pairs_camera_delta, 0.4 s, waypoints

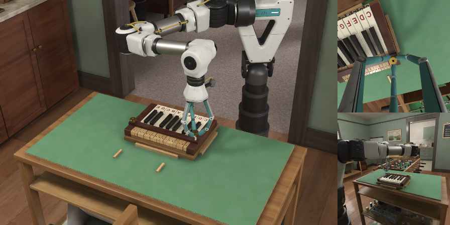R 96 70 1663, 3 84 54, 21 53 -82, 19, tips 0 -17 198, 13 7 198, -14 8 198. Base. Camera 1072, -3 -84 -54

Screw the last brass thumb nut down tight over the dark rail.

position x=+2 y=+4 z=+1 rotation rx=+0.0 ry=+0.1 rz=+0.0 grip=-15 thumb thumb_x=+0 thumb_y=+10 thumb_z=-3 index index_x=-13 index_y=-8 index_z=-5 middle middle_x=+14 middle_y=-8 middle_z=-6 | base forward=+0 left=+0 turn_left=+0.0
